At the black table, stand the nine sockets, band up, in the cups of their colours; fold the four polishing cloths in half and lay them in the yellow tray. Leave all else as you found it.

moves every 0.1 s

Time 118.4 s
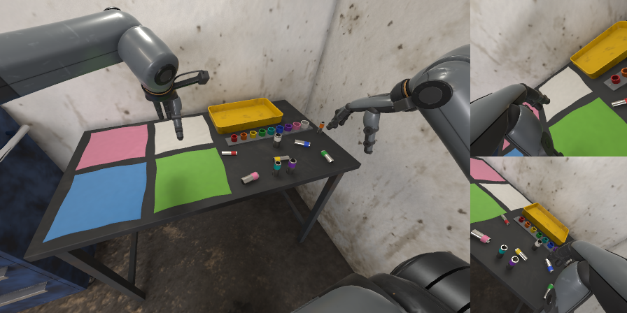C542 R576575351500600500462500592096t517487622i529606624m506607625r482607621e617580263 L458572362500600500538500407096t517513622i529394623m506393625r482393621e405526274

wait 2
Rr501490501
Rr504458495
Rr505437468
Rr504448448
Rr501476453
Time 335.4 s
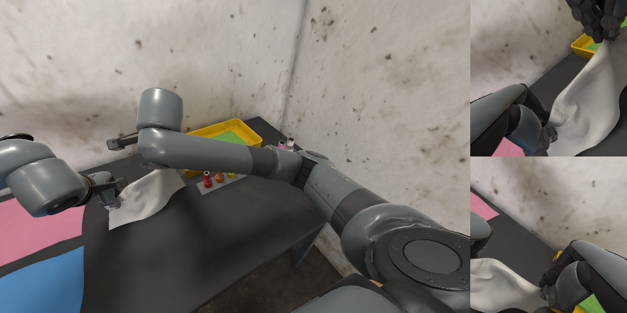C542 R448590343497600501449497586000t515535622i523545623m506546624r487548621e544583325 L418607322502600503545501411000t516464622i524449625m506446624r487452621e374538230

R500495500 L489478496500498500500
R500494501 L490477497500498500500
R499492501 L490476497500498499500
R499491501500501501500 L490476498501498499500
R499491501 L490477498
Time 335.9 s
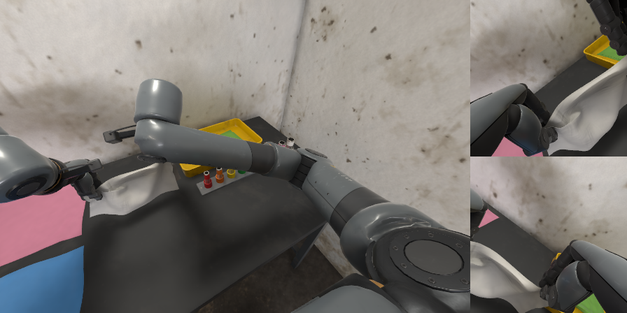C542 R447586343495600500449498586000t515535622i523545623m506546624r487548621e543582326 L413595321503600503548501412000t516464622i524449625m506446624r487452621e374534223

R500491501499500501500 L490477498500499500500
R500491501 L490477499500498499500
R499491502 L491479499
R499492502 L493482499
R500494501 L494485499500499500500
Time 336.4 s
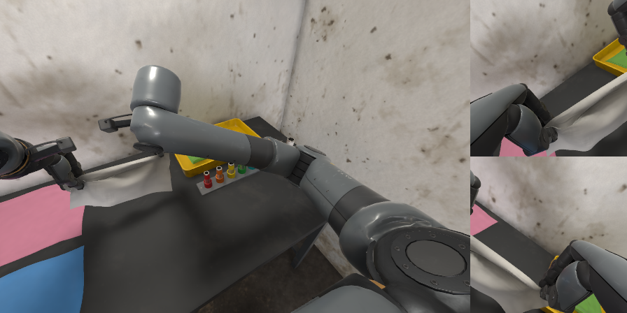C542 R447581344494600499449498586000t515535622i523545623m506546624r487548621e541580327 L408583320504600504550501413000t516464622i524449625m506446624r487452621e375531218

R500496501 L495489499
Lt505470486
L499499500
R501500500
hold
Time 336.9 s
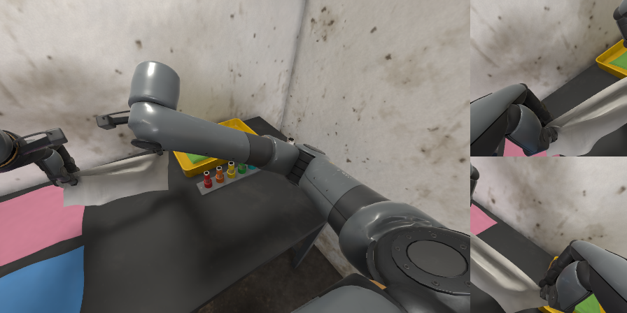C542 R447580344494600499450498586000t515535622i523545623m506546624r487548621e541579327 L407580320504600504551501414000t516464622i524449625m506446624r487452621e375531218

hold
hold
hold
hold
hold
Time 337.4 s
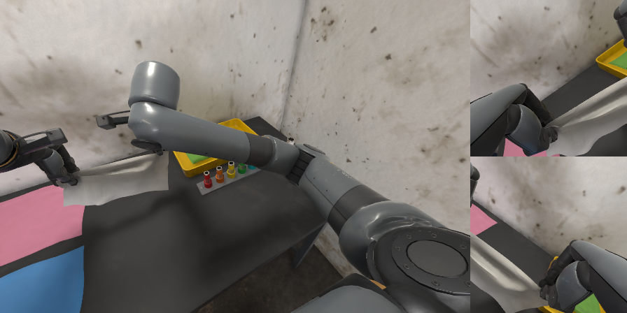C542 R447580344494600499450498586000t515535622i523545623m506546624r487548621e541579327 L407580320504600504551501414000t516464622i524449625m506446624r487452621e375531218

hold
hold
hold
hold
hold
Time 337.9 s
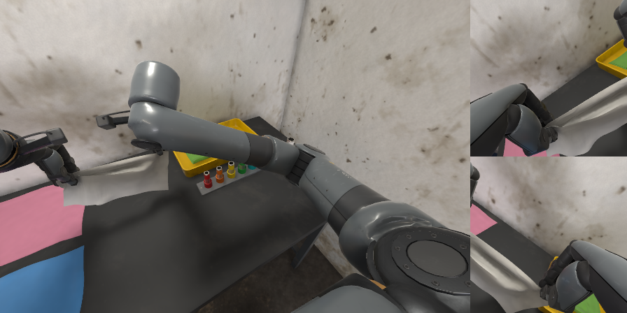C542 R447580344494600499450498586000t515535622i523545623m506546624r487548621e541579327 L407580320504600504551501414000t516464622i524449625m506446624r487452621e375531218

hold
hold
hold
R500501502 L499504501
R499503503 L499508502
R497504505500499500500 L498512504500499500500
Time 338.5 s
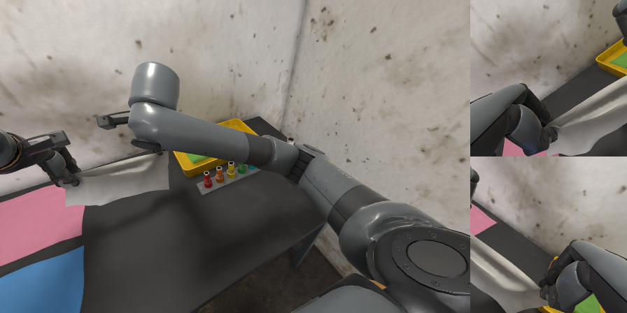C542 R446581345494600499449498586000t515535622i523545623m506546624r487548621e541579327 L407582321504600504551501414000t516464622i524449625m506446624r487452621e375531218

R496506506499499500500 L498515505
R495507507499499500500 L498519507
R494508508 L499521507500499500500e500502510
R494508508500499500500 L499521508
R494507508500499500500 L499520508500499500500
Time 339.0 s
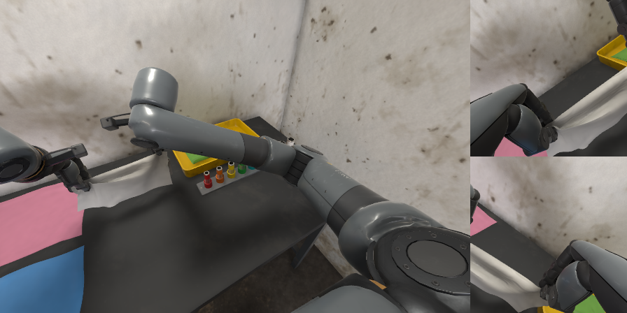C542 R443585348495600498448499585000t515535622i523545623m506546624r487548621e540580327 L406593325504600503552501415000t516464622i524449625m506446624r487452621e375533223

R494507508499499500500 L498521508
R493508508499499500500 L497520508500499499500
R493509509500499500500 L496519509500499499500
R493510511500498500500 L495518511500498500500
R493511512500498500500 L494517512
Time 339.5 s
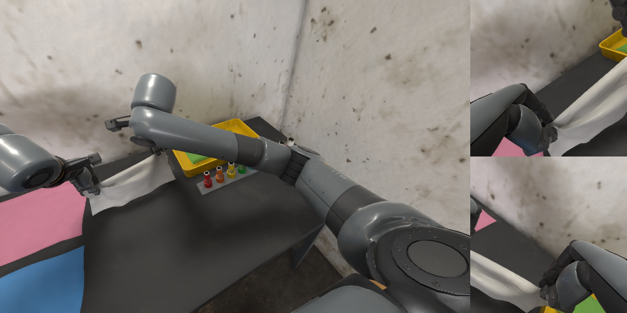C542 R440590354496600497446500584000t515535622i523545623m506546624r487548621e538580326 L404603330505600503554500416000t516464622i524449625m506446624r487452621e374537229

R492512512 L493516512500498500500
R492512513500499500500 L493515511
R492513513501498500500 L493513510500499501500
R491514513 L494510509500499501500
R491514513500499501500e496499500 L495508508
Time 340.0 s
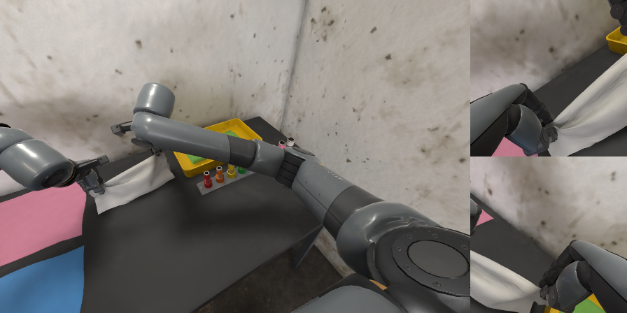C542 R435596360496600497444500583000t515535622i523545623m506546624r487548621e536580326 L400610335504600503556500417000t516464622i524449625m506446624r487452621e375541234

R491514513500499501500 L495507508501499500500
R492514514 L494507508501498500500
R491515514500499500500 L494508508
R491515514500498500500 L494508508500499500500
R491515513 L495508508500499500500
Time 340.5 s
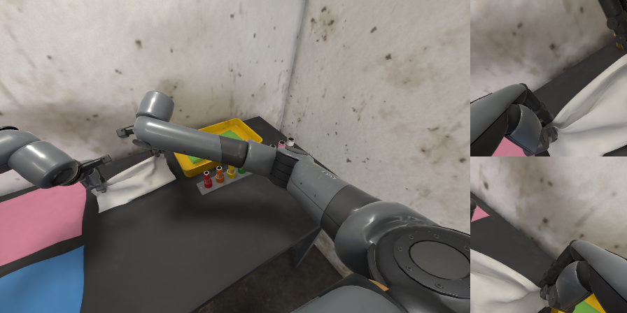C542 R430604367496600497442500581000t515535622i523545623m506546624r487548621e532580325 L397614340504600503558500419000t516464622i524449625m506446624r487452621e375543238

R491514513500499501500 L495507508500498500500
R491514513 L495507508
R491515513500499500500 L494506508
R491515513501499500500 L495506508501499500500
R491515513501499501500 L495506507
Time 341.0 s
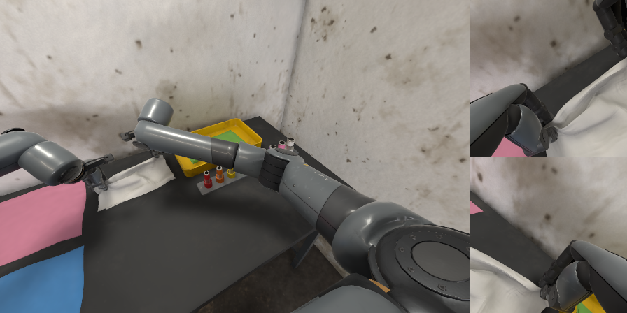C542 R425613375496600497440500580000t515535622i523545623m506546624r487548621e526579324 L394618345504600504560500420000t516464622i524449625m506446624r487452621e376546241

R492515513500499501500 L495507507500498501500
R492515512500499500500 L495506507
R492514512500499500500 L495505507500499500500
R493511510 L495505506
R494508507501499500500 L497504504500499500500
